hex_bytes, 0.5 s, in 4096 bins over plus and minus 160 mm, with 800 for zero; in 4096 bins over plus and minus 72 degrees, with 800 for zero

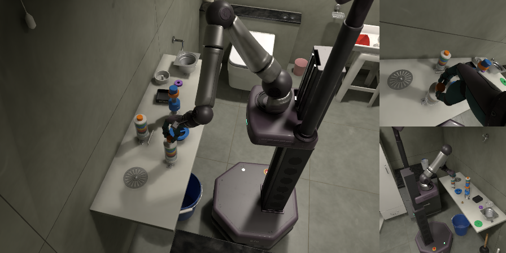R -86 1075 819, -23 96 -18, -63 -1 78, 22, tips 15 28 124, 24 65 125, 7 65 125, -10 43 57, -21 41 52. Base. Camera 2070, 0 77 63, 100 0 0

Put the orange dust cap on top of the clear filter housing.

7D9809873800800800EE9800800800800800800800800800800800800800800800800800800
